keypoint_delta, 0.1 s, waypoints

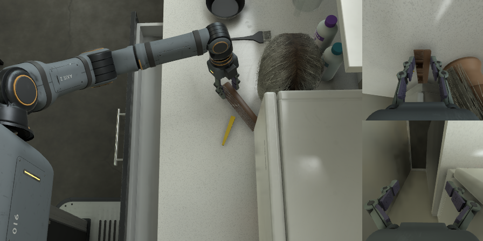R 156 1206 -93, 0 100 0, 1 0 100, 106. L 63 1262 544, 16 96 -22, 82 0 58, 39. Camera 1311, -6 94 33, 100 7 0

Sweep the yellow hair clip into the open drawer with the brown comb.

R500500500501500500501500500 L499504500471500478533500522
